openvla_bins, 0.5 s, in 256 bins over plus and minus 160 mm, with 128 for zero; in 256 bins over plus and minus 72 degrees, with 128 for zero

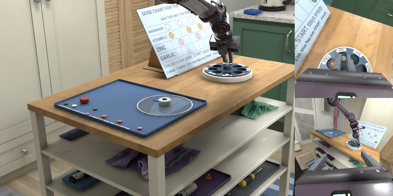R 705 -198 1517, -95 19 25, 9 -60 79, 110. L 328 -158 1806, 27 58 77, 91 12 -41, 16. Base. Camera 564, -4 -93 -36

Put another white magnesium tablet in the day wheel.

128 128 128 128 128 128 255 129 131 130 129 129 128 25 128 128 128
